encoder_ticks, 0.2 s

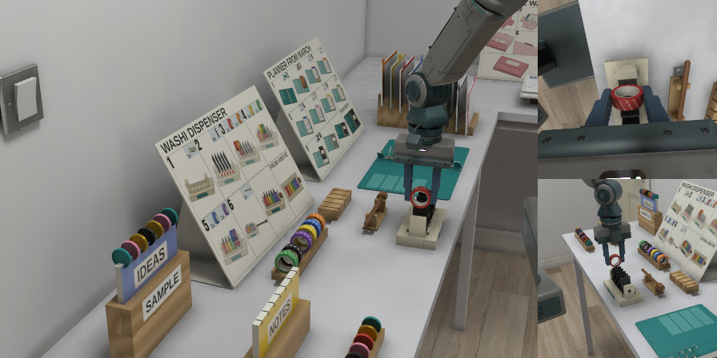R joints -43 26 -63 138 40 37 49, 379 -71 884, 0 0 -100, 98 -18 0, 41. Torso joints 484. Camera 428 1382 1515, 16 -91 -38, -98 -17 -1
1562,2339,1331,3615,2499,2468,2605,41,484

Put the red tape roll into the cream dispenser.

1600,2355,1373,3620,2536,2446,2573,31,484
